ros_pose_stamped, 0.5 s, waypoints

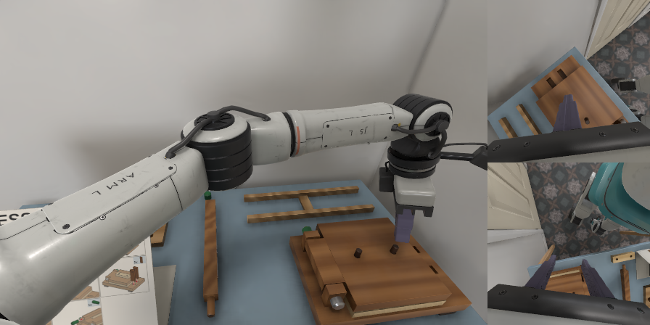R 311 -173 267, -1 6 -100, -26 96 6, 65. L 563 -109 146, 6 -26 -97, -100 -7 -4, 0. Base. Camera 148 41 528, 73 39 -56, 47 -89 0
right_pose: {position: {x: 0.3114, y: -0.1730, z: 0.2672}, orientation: {x: -0.129, y: 0.991, z: 0.031, w: 0.001}}
right_gripper: {position: 0.0645}
left_pose: {position: {x: 0.5632, y: -0.1092, z: 0.1462}, orientation: {x: 0.723, y: -0.678, z: 0.108, w: 0.075}}
left_gripper: {position: 0.0000}
base: {forward: 0.0000, left: 0.0000, turn_left: 0.000}

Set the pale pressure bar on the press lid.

right_pose: {position: {x: 0.2822, y: -0.0528, z: 0.1872}, orientation: {x: 0.077, y: 0.995, z: 0.062, w: -0.022}}
right_gripper: {position: 0.0653}
left_pose: {position: {x: 0.5218, y: -0.0519, z: 0.2562}, orientation: {x: 0.712, y: -0.676, z: 0.187, w: -0.036}}
left_gripper: {position: 0.0004}
